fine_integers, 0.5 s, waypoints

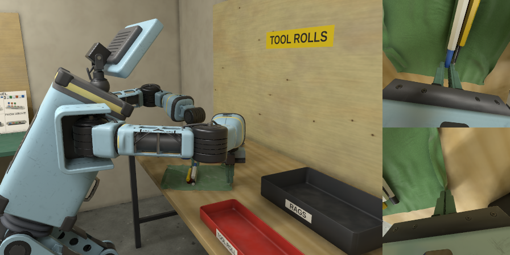R 560 -189 29, 1 0 -100, 89 -45 0, 2. L 509 20 34, 0 0 -100, -88 47 0, 11. Base. Camera 11 -1136 501, 37 90 -24, 92 -39 -2
56029,-18912,2857,-26763,-16436,-119,178,50931,1965,3447,16142,-26890,-5,1079,0,0,0

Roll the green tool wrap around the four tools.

56020,-18894,2864,-26755,-16446,-118,75,50939,1965,3171,16142,-26891,7,735,-7,18,1
